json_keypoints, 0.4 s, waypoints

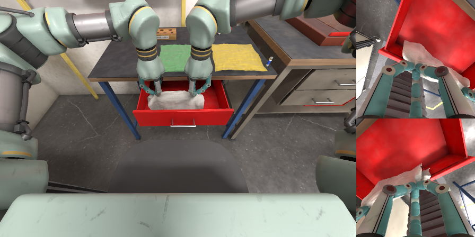R 472 -82 837, 0 0 -100, -87 -50 0, 0, tips 0 -8 145, 10 4 143, -5 2 144. L 472 79 838, 0 0 -100, 87 -49 0, 1, tips 0 8 145, 11 -5 145, -5 -2 144. Base. Head 0 55. Camera 98 -17 1189, 57 1 -82, 0 -100 -1
{"right": {"points": [472.5, -82.2, 957.5, 481.1, -77.3, 837.5, 463.8, -87.4, 837.5], "thumb": [0.0, -7.6, 144.5], "index": [9.8, 3.8, 143.3], "middle": [-5.4, 1.9, 144.2]}, "left": {"points": [472.5, 78.5, 958.0, 481.5, 73.6, 837.9, 463.3, 84.0, 838.0], "thumb": [0.0, 7.7, 144.7], "index": [11.0, -5.4, 144.8], "middle": [-5.2, -1.8, 143.6]}, "base": [0.0, 0.0, 0.000], "head": [-0.002, 0.961]}

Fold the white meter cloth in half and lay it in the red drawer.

{"right": {"points": [473.2, -82.2, 952.9, 481.9, -77.5, 832.9, 464.5, -87.5, 832.9], "thumb": [0.0, 3.4, 138.2], "index": [-2.6, -1.6, 136.5], "middle": [9.6, -5.7, 134.1]}, "left": {"points": [473.0, 79.2, 953.2, 481.6, 74.7, 833.2, 464.2, 84.6, 833.2], "thumb": [0.0, -2.9, 138.3], "index": [-4.7, 2.9, 135.4], "middle": [7.9, 4.9, 135.1]}}
